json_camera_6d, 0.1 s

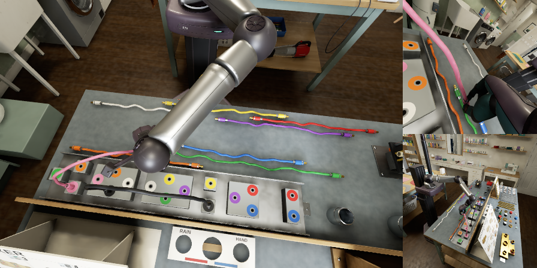R -179 49 616, -3 43 90, -48 -80 36, 2, tips 15 34 124, 16 58 125, 7 45 63, -10 43 56, -22 42 51. Base. Camera 1506, 1 -42 -91
{"arm": {"position": [-0.179, 0.049, 0.616], "rotation": [-0.878, 0.421, -0.230, -0.478, -0.800, 0.363], "gripper": 0.002, "thumb": [0.015, 0.034, 0.124], "index": [0.016, 0.058, 0.125], "middle": [0.007, 0.045, 0.063], "ring": [-0.010, 0.043, 0.056], "little": [-0.022, 0.042, 0.051]}, "base": [0.000, 0.000, 0.000]}

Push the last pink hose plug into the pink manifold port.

{"arm": {"position": [-0.215, 0.059, 0.595], "rotation": [-0.817, 0.374, -0.439, -0.539, -0.766, 0.350], "gripper": 0.000, "thumb": [0.018, 0.058, 0.114], "index": [0.021, 0.035, 0.114], "middle": [0.007, 0.045, 0.063], "ring": [-0.010, 0.043, 0.056], "little": [-0.022, 0.042, 0.051]}, "base": [0.000, 0.000, 0.000]}
